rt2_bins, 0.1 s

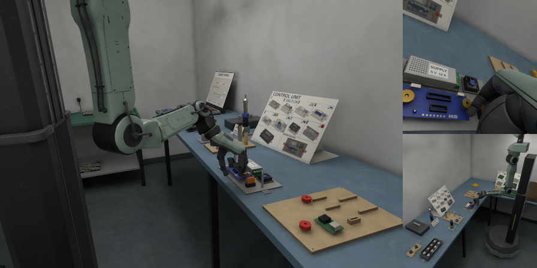R 440 186 845, 0 0 -100, 90 -44 0, 20, tips 19 29 148, 20 83 150, 8 52 89, -13 48 79. Base. Camera 121 -662 1255, 22 93 -27, 97 -25 -5

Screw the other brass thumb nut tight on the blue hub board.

0 131 133 128 128 128 128 210 128 128 128 128 128 128 128 128 128 128 128 128 128 128 128
